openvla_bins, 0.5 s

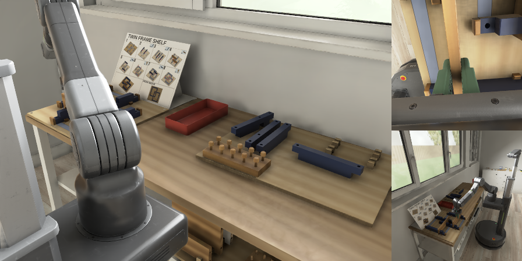R -443 -98 1350, 0 90 45, 64 -34 69, 12. Base. Camera 609, 0 -90 -44

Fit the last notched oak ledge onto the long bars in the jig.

128 140 135 128 128 128 0 128 128 128
